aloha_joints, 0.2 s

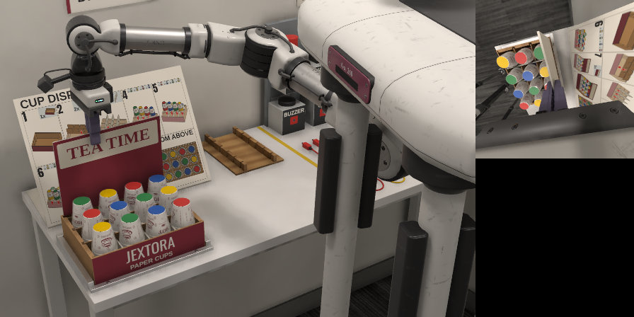R joints -21 103 -86 68 -80 97 -17, 586 515 236, 2 2 -100, 95 30 3, 2. Torso joints 633. Base. Camera -751 534 869, 86 -21 -47, -25 -97 -1
[-0.368, 1.798, -1.504, 1.193, -1.401, 1.701, -0.291, 0.02, 0.633, 0.000, 0.000, 0.000]

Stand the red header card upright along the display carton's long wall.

[-0.367, 1.807, -1.506, 1.198, -1.393, 1.705, -0.287, 0.00, 0.632, 0.000, 0.000, 0.000]
